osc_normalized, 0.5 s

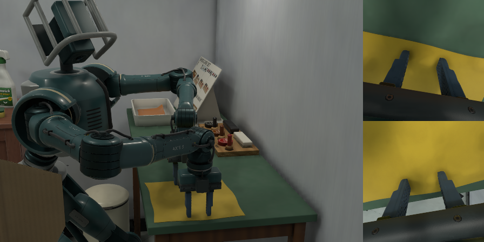R 464 -216 14, 1 0 -100, 96 29 1, 44. L 403 -22 14, 0 0 -100, 96 28 0, 44. Base. Camera 532 -1241 584, -11 95 -29, 99 12 1

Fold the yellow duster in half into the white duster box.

[-0.001, 0.001, -0.021, -0.004, 0.000, 0.001, 0.31, 0.000, 0.000, -0.008, 0.000, 0.000, 0.000, 0.30, 0.000, 0.000, 0.000]
